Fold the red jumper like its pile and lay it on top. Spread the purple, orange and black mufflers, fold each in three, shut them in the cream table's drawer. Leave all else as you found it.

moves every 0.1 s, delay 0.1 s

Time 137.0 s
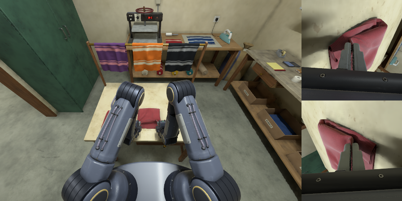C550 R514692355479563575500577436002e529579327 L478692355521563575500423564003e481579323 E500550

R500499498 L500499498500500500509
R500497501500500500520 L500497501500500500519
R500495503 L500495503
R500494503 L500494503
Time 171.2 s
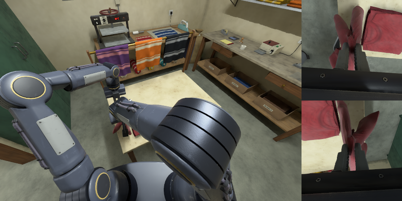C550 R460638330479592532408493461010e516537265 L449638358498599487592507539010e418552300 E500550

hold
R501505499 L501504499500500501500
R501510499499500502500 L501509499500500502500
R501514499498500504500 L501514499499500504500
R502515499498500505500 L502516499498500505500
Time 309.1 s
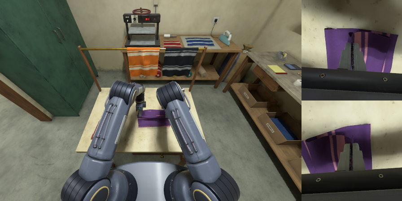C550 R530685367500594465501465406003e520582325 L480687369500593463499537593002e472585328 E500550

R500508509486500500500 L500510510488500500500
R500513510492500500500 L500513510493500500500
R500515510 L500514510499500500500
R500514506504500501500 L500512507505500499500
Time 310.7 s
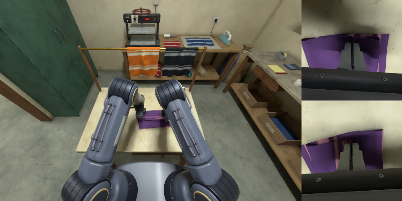C550 R530696364500600500501500400003e517573319 L480696367500600500499500600002e475573322 E500550

hold
R500498499 L500498499501500501500
R499490502502500500500 L500490499503500501500
R499480506504500500500 L500480499505500500500
R498468508507500500500 L499469500508500500500e501474483
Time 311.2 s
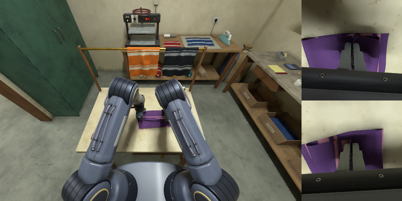C550 R530693364500600502501502400003e518570317 L480693367500600502499498600002e475569319 E500550

R498461509508500500500 L499461501510500500500e502469477
R499457507509500500500 L500457501510500500500e500468474
R500456505509500500500 L500457502509500500500e498470474
R500456504509500499500 L500457503509500500500e498473474
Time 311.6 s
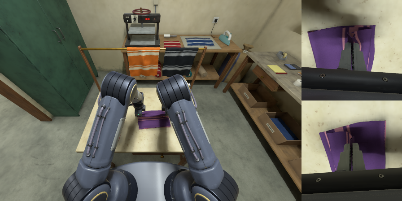C550 R529677368500599514501514401003e518558308 L479677368500599516499484599002e475556309 E500550

R500455503509500499500 L500457503509500500500e498475473
R500455502509500500500 L500457503509500500500e498477472
R500456503509500500500 L500458503509500500500
R500457504510500500500e502481472 L500458505510500500500
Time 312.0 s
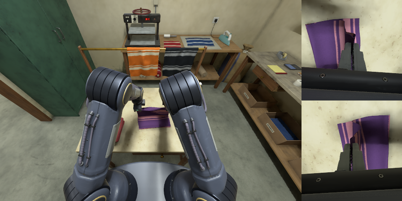C550 R529658370500596527501527404003e520547296 L479659370500596529499471596002e474545297 E500550

R500457505510500500500e501483472 L500459507510500500500
R500456508511500500500e502485474 L500458510510500500500
R500457511511500500500 L500458513511500501500
R500458514511500500500 L500459515511500501500
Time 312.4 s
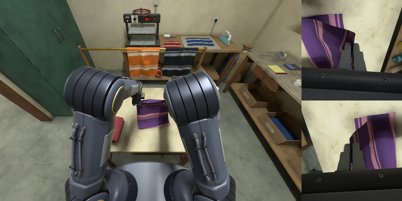C550 R529640373499591541501541409003e521540284 L479641374500590543499457590002e473539286 E500550

R500458518511500499500 L501459518511500500500
R500458520511500499500 L500460521511500500500
R500458521511500500500e501497491 L499460522511500500500
R500460522511500500500 L500462521511500500500
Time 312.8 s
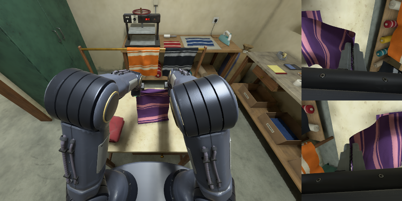C550 R529622381500583555501555417003e523537278 L479624382499582557499443582002e472536281 E500550

R500460523512500500500 L500461522511500500500
R500461524512500500500 L501462523512500500500
R500460526513500500500 L500461526513500500500e505501499
R500461528513500500500 L500463527512500500500
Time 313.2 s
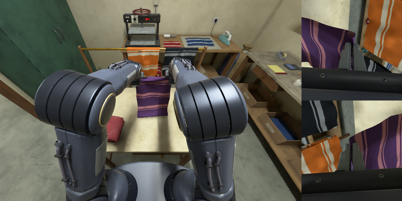C550 R529605392499573568501568427003e524537278 L479608392499572570500430572002e472536279 E500550

R500463529513500500500 L500465529512500500500
R500466531513500500500 L500469531513500500500
R500470534513500500500e499507517 L500472533513500500500
R501476536514500500500e499509521 L500477535513500500500
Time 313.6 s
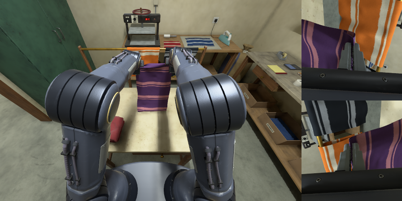C550 R529590405499559581501581441003e524538282 L479594405499559581500419559002e474538283 E500550

R500480537514500500500 L500481536513500500500
R501485531511500500500 L500486530511500500500
R500490523508500500500 L500491522508500500500
R500495511505500500500 L500495510505500500500
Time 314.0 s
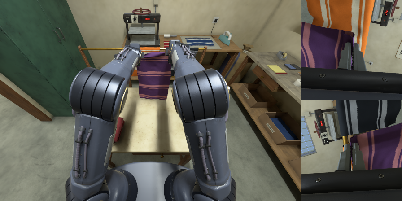C550 R529583420499545589500589455003e525542290 L479587419499545589500411545002e476542291 E500550

hold
L500499498
hold
hold
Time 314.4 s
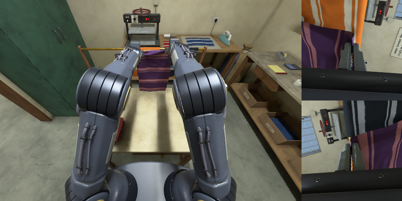C550 R529582422499542591500591458003e525542291 L479586421499542591500409542002e476543292 E500550

hold
hold
hold
B495499500
